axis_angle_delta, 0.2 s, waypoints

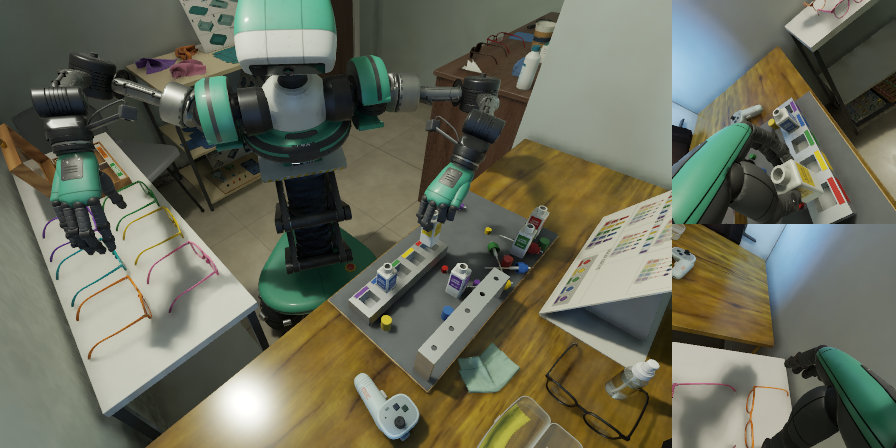R 444 -398 277, 0 0 -100, 100 0 0, 96, tips 15 -12 123, 21 106 124, 4 106 125, -13 107 122, -28 104 102. L 482 245 154, -1 1 -100, -54 84 1, 29, tips 15 -24 124, 24 -67 125, 7 -68 125, -9 -40 60, -21 -39 54. Base. Camera 987 -66 706, -70 12 -70, 22 97 -5

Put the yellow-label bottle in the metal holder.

right position: 0.0 0.0 0.0; rotation: 0.94 -0.35 0.04 0.1
left position: 1.7 -3.0 -1.1; rotation: -0.08 -0.28 -0.96 2.2; gripper: 1.4; thumb: 0.2 -2.0 -0.6; index: -0.1 1.1 -0.3; middle: 0.0 1.0 -0.4; ring: 0.0 0.0 -0.1; little: 0.0 -0.1 -0.2
base: 0.0 0.0 0.0
